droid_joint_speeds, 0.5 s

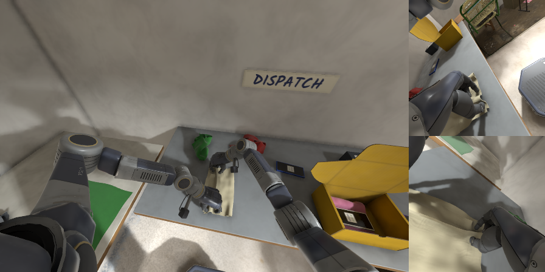R joints -2 50 -34 42 58 -68 -65, 574 29 18, 0 -1 -100, 15 99 -1, 9, tips 15 31 124, 15 66 126, 6 43 72, -10 41 64, -21 39 58. L joints 35 77 -125 96 94 -25 -35, 372 31 19, 0 2 -100, -4 100 2, 15, tips 15 -27 124, 16 -69 125, 7 -44 72, -10 -41 64, -21 -39 58. Torso joints 616. Base. Head 10 42. Camera 117 15 683, 73 13 -67, 17 -98 0

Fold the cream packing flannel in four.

[0.07, -0.03, 0.01, 0.21, -0.05, -0.09, 0.20, 0.78, 0.000, -0.005, 0.000, 0.001, 0.003, 0.000, 0.000, 0.000, 0.002, 0.000, 0.000, 0.003, 0.000, 0.000, 0.003, 0.05, 0.13, 0.02, 0.13, 0.00, 0.04, 0.17, 0.77, 0.000, 0.003, 0.000, -0.002, -0.002, 0.000, 0.000, 0.000, 0.003, 0.000, 0.000, 0.003, 0.000, 0.000, 0.000, 0.000, 0.000, 0.000, 0.000, 0.00, 0.00]
